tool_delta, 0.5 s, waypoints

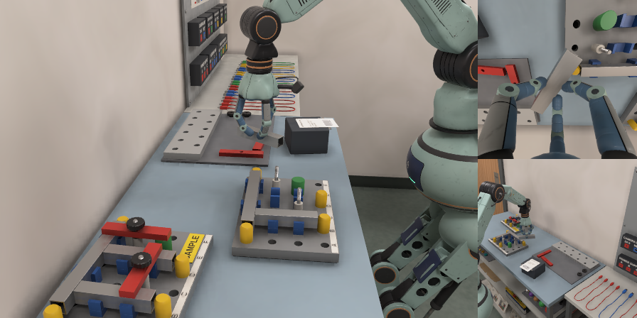R 45 383 1012, 0 100 3, -62 2 -79, 24, tips 0 -28 147, 13 9 145, -15 9 144. Base. Camera 1370, 0 41 91, 100 0 0

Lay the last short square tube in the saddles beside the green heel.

R596561503501500458485t500512496i498492498m499495500 B500500500
